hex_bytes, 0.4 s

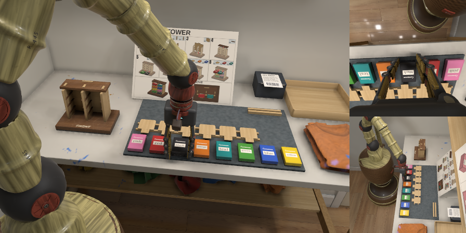R 30 630 696, 0 100 1, -99 0 11, 53. Base. Camera 662, 1 58 82, 100 -3 0

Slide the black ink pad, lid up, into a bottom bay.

800800800800800800B49800800800
